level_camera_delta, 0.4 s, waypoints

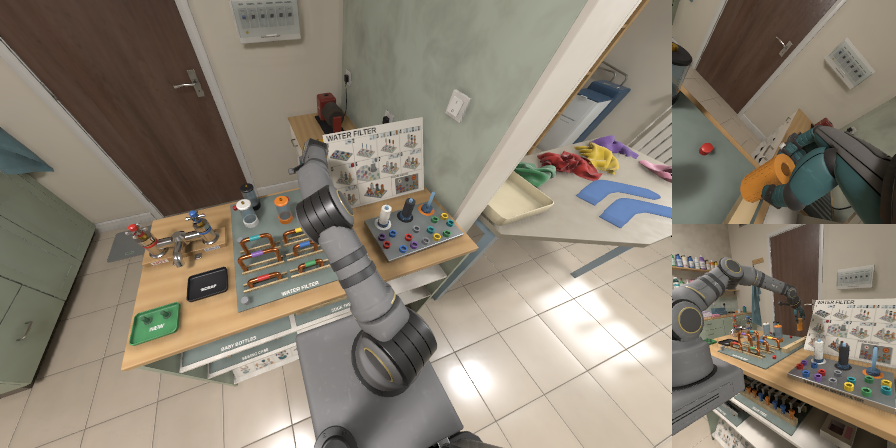R -113 551 688, -4 99 10, -33 -10 94, 29, tips 13 17 104, 18 59 105, 4 58 105. Base. Head -19 51. Camera 1543, 0 78 63, 100 0 0

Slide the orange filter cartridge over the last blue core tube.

R575455438499501500486t500511498i500493499m500497499 B500500500
